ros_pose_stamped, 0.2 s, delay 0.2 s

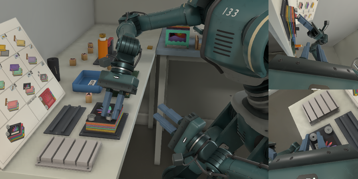R 434 23 68, 32 47 -83, 84 -55 1, 24. L 295 74 91, 59 -73 34, -30 19 93, 24. Base. Camera 499 829 517, -15 -90 -42, -99 16 2
right_pose: {position: {x: 0.4335, y: 0.0226, z: 0.0682}, orientation: {x: -0.840, y: -0.455, z: -0.262, w: 0.137}}
right_gripper: {position: 0.0244}
left_pose: {position: {x: 0.2948, y: 0.0738, z: 0.0914}, orientation: {x: 0.552, y: 0.159, z: 0.315, w: 0.756}}
left_gripper: {position: 0.0239}
base: {forward: 0.0000, left: 0.0000, turn_left: 0.000}

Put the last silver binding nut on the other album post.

right_pose: {position: {x: 0.4335, y: 0.0229, z: 0.0642}, orientation: {x: -0.840, y: -0.455, z: -0.262, w: 0.137}}
right_gripper: {position: 0.0223}
